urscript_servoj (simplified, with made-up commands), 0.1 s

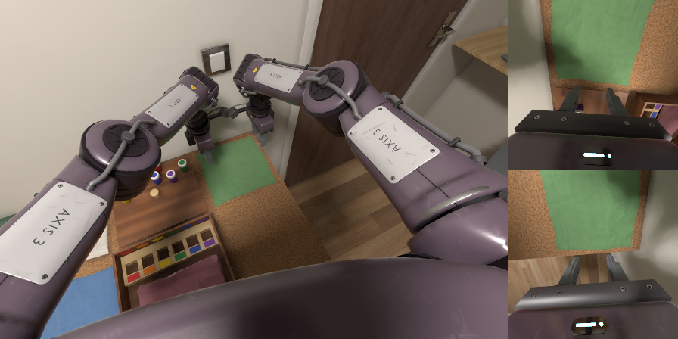R joints 84 0 -133 29 -60 33 28, 648 -158 144, 0 0 -100, 98 21 0, 50. L joints 78 -16 -127 15 -68 28 52, 619 32 144, -1 0 -100, -98 -21 1, 50. Torso joints 854. Base. Camera 127 -17 771, 53 -12 -84, -23 -97 0
right: servoj([1.4625, 0.0070, -2.3193, 0.5029, -1.0438, 0.5697, 0.4859])
right: rq_move(138)
left: servoj([1.3676, -0.2855, -2.2121, 0.2566, -1.1936, 0.4949, 0.9120])
left: rq_move(140)
set_torso([0.854])
set_base([0.000, 0.000, 0.0000])

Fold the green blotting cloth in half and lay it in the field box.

right: servoj([1.4669, 0.0120, -2.3038, 0.5081, -1.0559, 0.5583, 0.4766])
left: servoj([1.3710, -0.2811, -2.1819, 0.2600, -1.2074, 0.4685, 0.8979])
set_torso([0.829])
set_base([0.000, 0.000, 0.0004])
